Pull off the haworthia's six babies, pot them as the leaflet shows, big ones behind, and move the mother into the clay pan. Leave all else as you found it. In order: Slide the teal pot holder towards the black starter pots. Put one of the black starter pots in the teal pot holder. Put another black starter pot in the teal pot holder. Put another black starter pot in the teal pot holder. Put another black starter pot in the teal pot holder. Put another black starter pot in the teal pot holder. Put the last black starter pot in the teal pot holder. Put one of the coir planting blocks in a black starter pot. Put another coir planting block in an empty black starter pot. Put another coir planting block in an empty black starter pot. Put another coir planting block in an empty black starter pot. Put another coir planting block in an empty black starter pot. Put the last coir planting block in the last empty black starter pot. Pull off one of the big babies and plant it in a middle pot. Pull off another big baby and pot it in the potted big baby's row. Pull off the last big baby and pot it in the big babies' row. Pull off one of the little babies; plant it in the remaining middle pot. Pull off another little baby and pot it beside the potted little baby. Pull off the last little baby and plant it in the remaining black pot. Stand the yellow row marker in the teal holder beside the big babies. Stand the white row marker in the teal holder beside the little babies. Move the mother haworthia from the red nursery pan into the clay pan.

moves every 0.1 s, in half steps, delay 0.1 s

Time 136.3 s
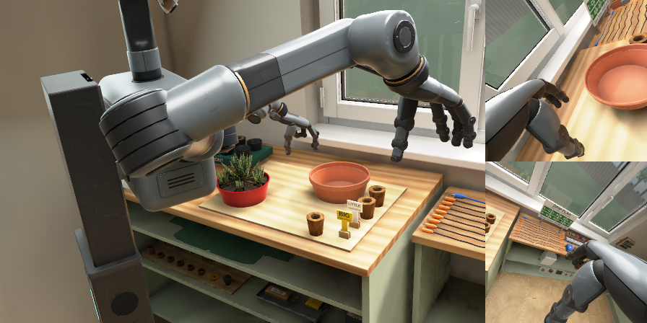C524 R570585436500600500590500544096t517487622i529606623m506607625r482607621e468551388 L538655621503600501404503473078t517501624i528407625m506406625r487460567e422591625

L566506418499496503500
L564504419501496502500
L566500418500496500500
L566500418499496503500e585530469
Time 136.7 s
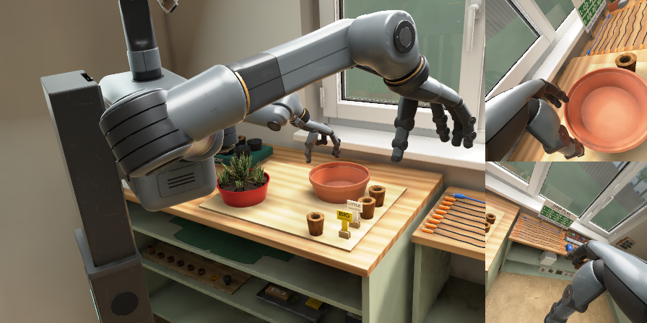C524 R570585436500600500590500544096t517487622i529606623m506607625r482607621e468551388 L553657603501600501405501470078t517501624i528407625m506406625r487460567e439603621

L567498420499496503500e586520466
L567496420500496500500e582516461
L567492420
L567488422500500500500
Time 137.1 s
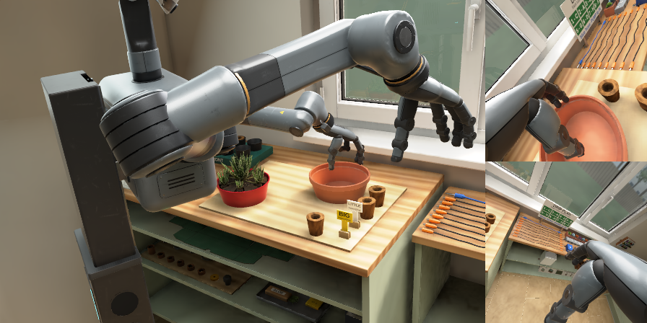C524 R570585436500600500590500544096t517487622i529606623m506607625r482607621e468552388 L568656585500600500406500467078t517501624i528407625m506406625r487460567e458608614

L566490424500500500500
L564494429
L548504447
L531510465
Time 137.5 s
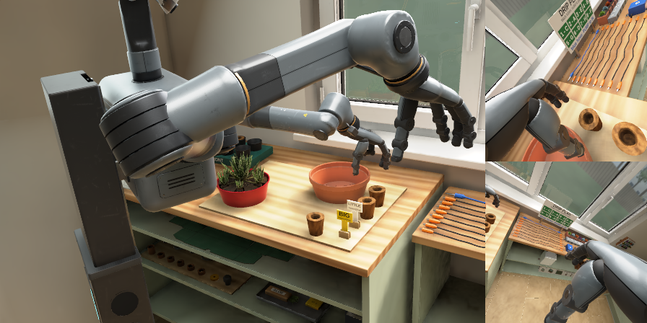C524 R570585435500600500590500544096t517487622i529606623m506607625r482607621e468552388 L583655568499600500406499467078t517501624i528407625m506406625r487460567e477609599

L514508485
R499498503
L499500503
hold
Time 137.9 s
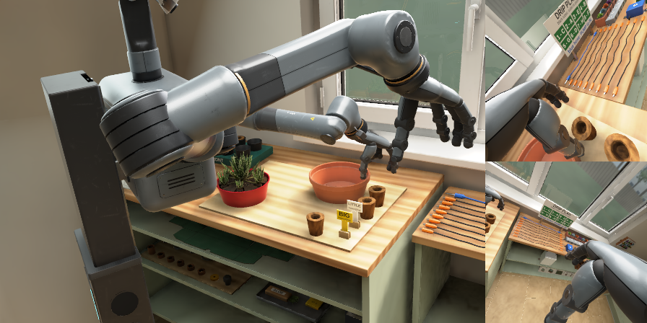C524 R570585436500600500590500544096t517487622i529606623m506607625r482607621e468552388 L585656566500600500406500467078t517501624i528407625m506406625r487460567e479609597

L499502498t500497500i500503500m500503500
L499512498t500495500i500505500m500505500
L500522500m500505500e499502498
L501532502t500495500i500505500m500505500e499504496
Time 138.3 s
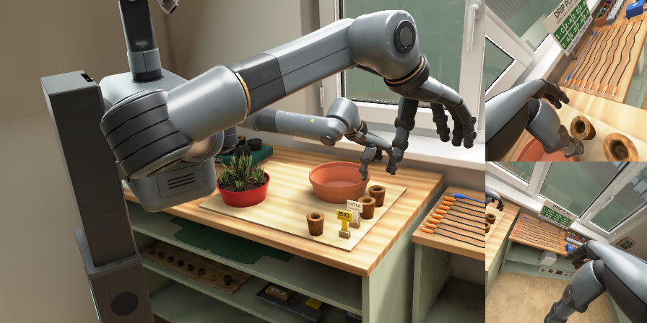C524 R570585436500600500590500544096t517487622i529606623m506607625r482607621e468551388 L585659566500600500406500467069t517497624i527411625m506410625r487460567e479610597

L501538502500498500500t500495500i500505500m500505500
L499542498i500505500m500505500
L499538498t500496500i500505500m500505500
R499500498 L500528500t500496500i500505500m500505500
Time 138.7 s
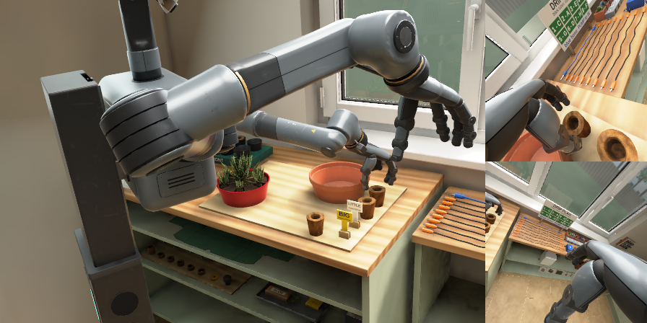C524 R570585436500600500590500544096t517487622i529606623m506607625r482607621e468551388 L585666566500600500406499466060t517492624i527416625m506415625r487460567e478612595

L500520500t500496500i500505500m500505500
Lt500496500i500505500m500505500
L500504500t500496500i500505500m500505500
L500500500t500496500i500505500m500505500
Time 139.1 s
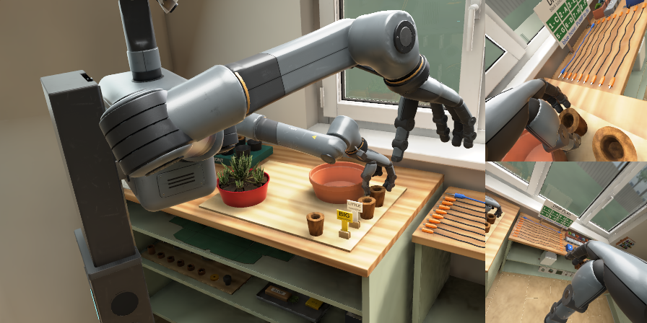C524 R570585435500600500590500544096t517487622i529606623m506607625r482607621e468551388 L585670566500600500406500466049t517488624i526422625m506421625r487460567e478614594

Lt500496500i500505500m500505500
Lt500496500i500505500m500505500
Lt500501500i500502500m500502500
Lt500496500r500500499
Lt500491499i500502499m500502499r500500497
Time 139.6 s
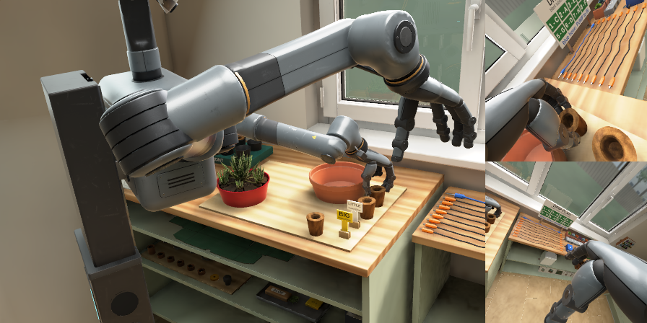C524 R570585435500600500590500544096t517487622i529606623m506607625r482607621e468551388 L585670566500600500406500466043t517486624i526427625m506426625r487460567e478614594

Lt501487498i500504499m500504498
L498496501t501489498r500500497
L498482501t501489498i499507499m500507498r500500497
L500464500t501490499r500500497
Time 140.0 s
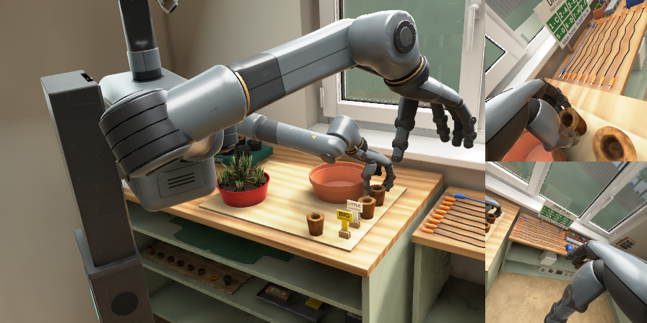C524 R570585435500600500590500544096t517487622i529606623m506607625r482607621e468551388 L585669566500600500406500466040t517483623i526427624m506426624r487460563e478614594

L500448500r500500497
L497438503m500506499r500500497e504476518
L491436518e493472530
L481442531500502500500t501488498i500505499m500505499r500499497
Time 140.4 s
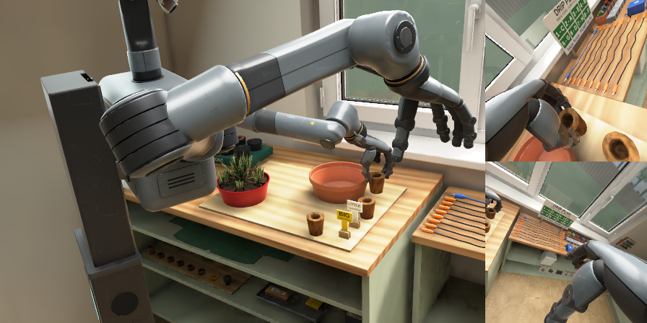C524 R570585435500600500590500544096t517487622i529606623m506607625r482607621e468551388 L584657566500600500406500466040t517484623i526428624m506427624r487460559e478610597

L471454541
L463464549500502500500
L450474560500504500500t501489499r500499499
L439482572500506500500
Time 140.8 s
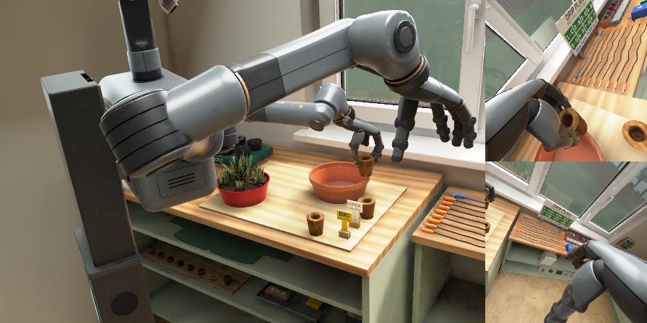C524 R570585435500600500590500544096t517487622i529606623m506607625r482607621e468551388 L577648576501600500405501468040t517484623i526427624m506427625r487459557e472607605

L432488576499506498500e417484556
L428492577501508497500
L428496577501510497500
L428496577501510497500
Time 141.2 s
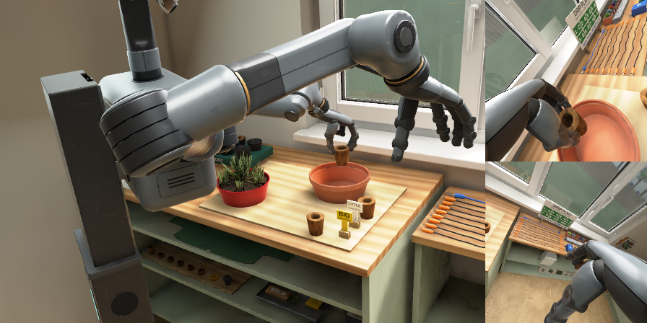C524 R570585436500600500590500544096t517487622i529606623m506607625r482607621e468551388 L562645593503600501404503473040t517484623i526427624m506427625r487458557e454604617

L428496577501510497500
L428498577501510496500e407454525
L430500577501510496500
L428500577501510497500
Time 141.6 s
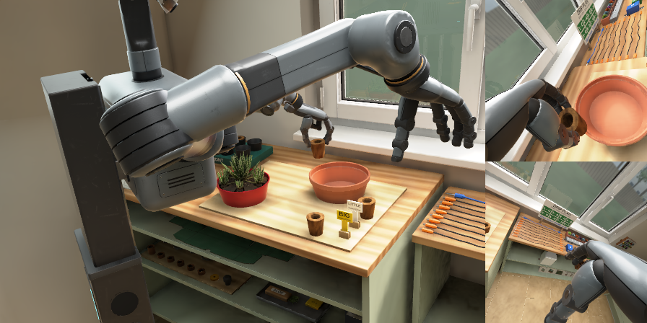C524 R570585435500600500590500544096t517487622i529606623m506607625r482607621e468551388 L546645610506600502402506481040t517484623i526427624m506427625r487458557e433596624

L428500577500508500500
R500500500 L430500577
L428500577499502503500
L428500577
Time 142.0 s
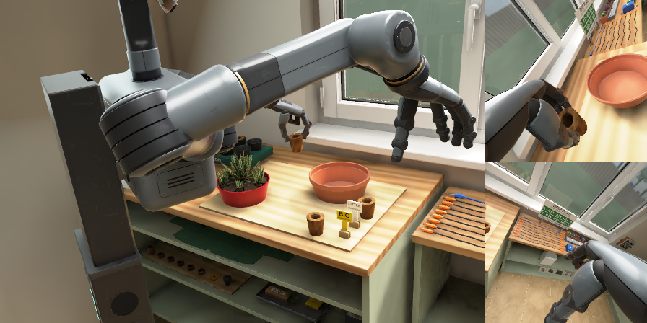C524 R570585436500600500590500544096t517487622i529606623m506607625r482607621e468551388 L531645627507600502401507486040t517484623i526427624m506427625r487458557e416583625

L428502577499500503500
L428502577499498504500
L428502576500496506500
L428502576498496507500
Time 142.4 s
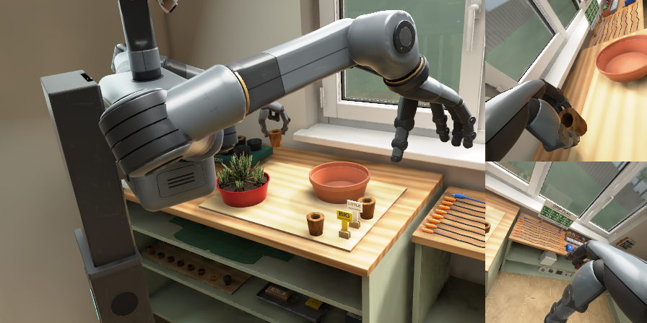C524 R570585436500600500590500544096t517487622i529606623m506607625r482607621e468551388 L514645645505600501401505485040t517484623i526427624m506427625r487458557e407569623

L427502574
L429502573499498504500
L427504574
L424504572499500503500
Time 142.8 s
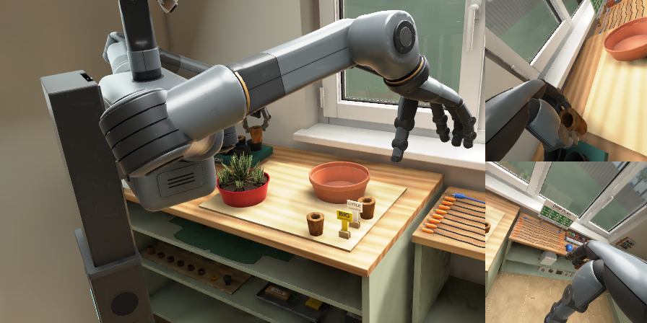C524 R570585435500600500590500544096t517487622i529606623m506607625r482607621e468551388 L498646661501600501401501483040t517484623i526427624m506427625r487458557e403560620

L421506569499502503500
L423508567
L421514561
L425520553
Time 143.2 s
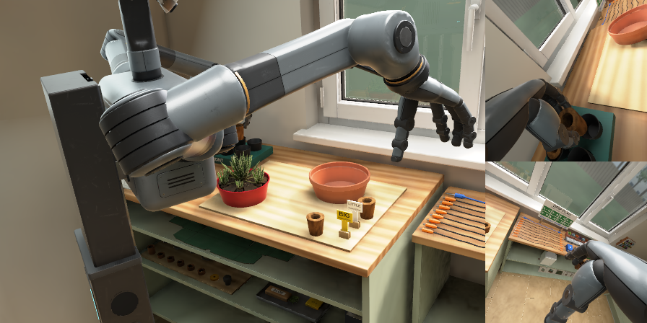C524 R570585436500600500590500544096t517487622i529606623m506607625r482607621e468551388 L481648676500600500401500484040t517484623i526427624m506427625r487458557e402558619

L443524539
L464524524
L482516510
hold
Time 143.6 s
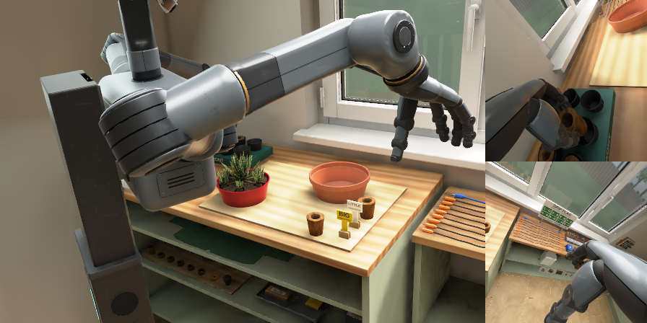C524 R570585436500600500590500544096t517487622i529606623m506607625r482607621e468551388 L469653684500600500401500484040t517484623i526427624m506427625r487458557e402561619

hold
hold
hold
L502512499
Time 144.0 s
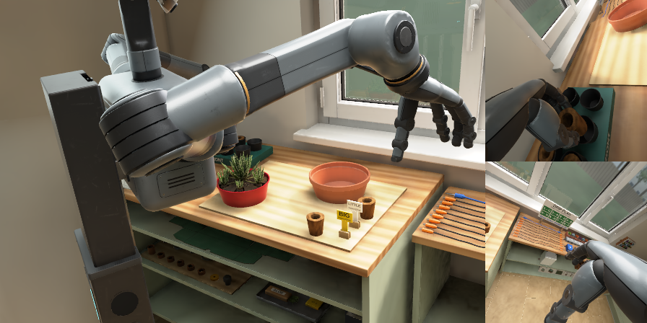C524 R570585435500600500590500544096t517487622i529606623m506607625r482607621e468551388 L469653684500600500401500484040t517484623i526427624m506427625r487458557e402561620

L502524499
L502530499
L503532501
L502536499
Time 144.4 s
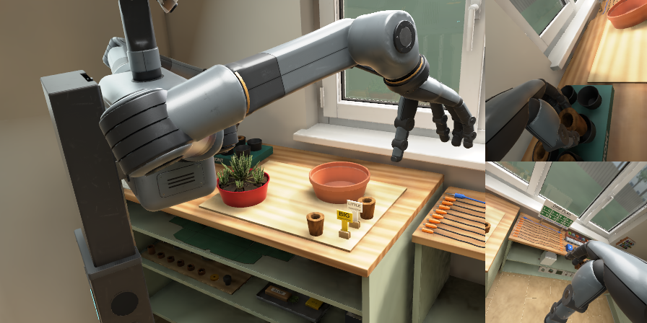C524 R570585436500600500590500544096t517487622i529606623m506607625r482607621e468551388 L470658684500600500401500484040t517484623i526427624m506427625r487458557e403564620

L500534500
L500526500
L500516500
L500508500
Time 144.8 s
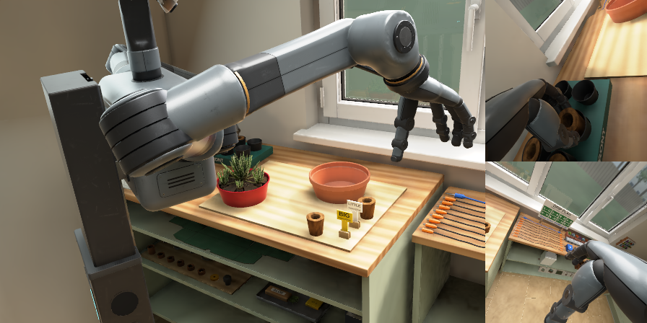C524 R570585436500600500590500544096t517487622i529606623m506607625r482607621e468551388 L470665684500600500401500484040t517484623i526427624m506427625r487458557e403570622

hold
hold
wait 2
L500502500t501491499i500504500m500504499r500499500
Lt500497500i500501500m500501500r500499500
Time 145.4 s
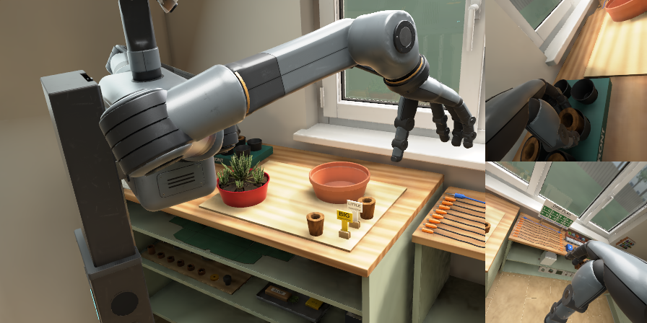C524 R570585436500600500590500544096t517487622i529606623m506607625r482607621e468551388 L470665684500600500401500484040t517484623i526427624m506427624r487458557e403570622

Lt500501500i500499500m500499500r500501500
Lt500501500m500499500r500501500
Lt500502500i500498500m500498500
L500498500t500502500i500498500m500497500
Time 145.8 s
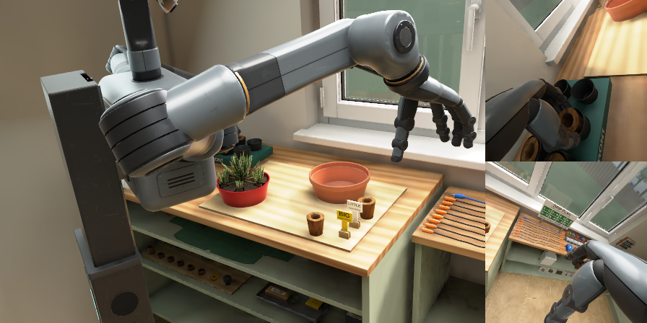C524 R570585435500600500590500544096t517487622i529606623m506607625r482607621e468551388 L470666684500600500401500484043t517486624i526426625m506426625r487458557e403570622

L500482500t500505500i501493500m500492500r500500502
L501462497t500510500i501488500m500487500r500501505
L509454489t500514500i502484500m500484500r500502506
L521456479t500510500i501487500r500501506
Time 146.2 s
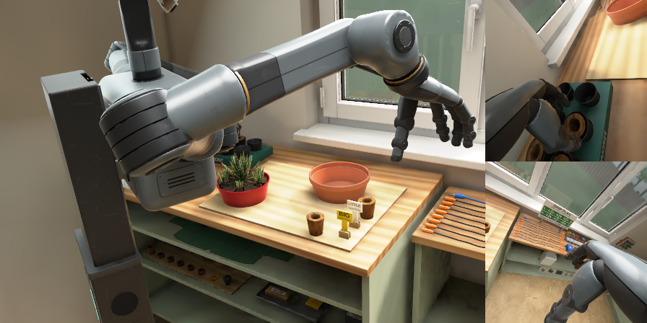C524 R570585436500600500590500544096t517487622i529606623m506607625r482607621e468551388 L470660683500600500401500484061t517493624i527416625m506415625r487459560e403567621

L540458460r500500505
L558460444
L567462434r500500502
L570464429
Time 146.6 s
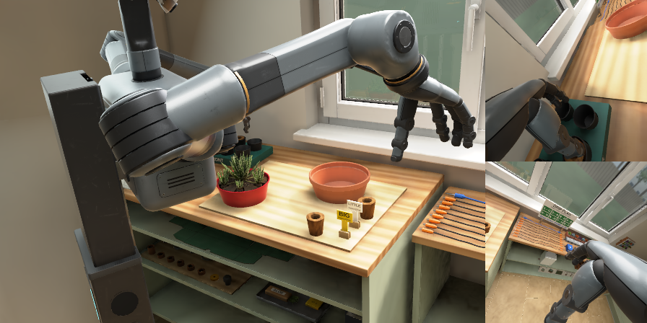C524 R570585436500600500590500544096t517487622i529606623m506607625r482607621e468551388 L482650672500600500401500484078t517501624i528406625m506406625r487459566e402557618

L569468426
L566474422498500501500
L562480419
L559488416497502499500
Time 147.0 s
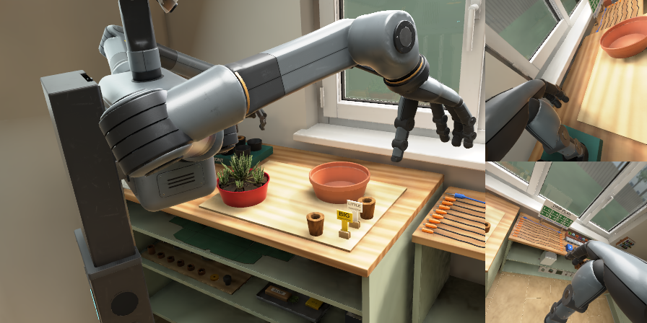C524 R570585435500600500590500544096t517487622i529606623m506607625r482607621e468551388 L496644657499600500401499484078t517501624i528406625m506406625r487460566e402555618

L557494410496502499500
L553498410
L551500408497502499500
L550502406497502499500e513538515
